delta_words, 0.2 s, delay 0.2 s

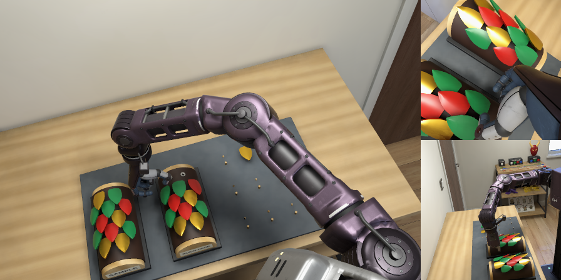R -189 863 441, 60 80 -5, -79 58 -21, 26, tips 14 13 91, 13 65 91, 5 37 57, -8 34 51, -18 34 45. Base. Camera 961, -7 83 55, 100 8 0

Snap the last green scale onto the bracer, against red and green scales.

R right 41 up 44 away 36 tipnear 2 ccw 1 tipleft 7 open 1t500500500i500501500m500500505r500500503l500499504
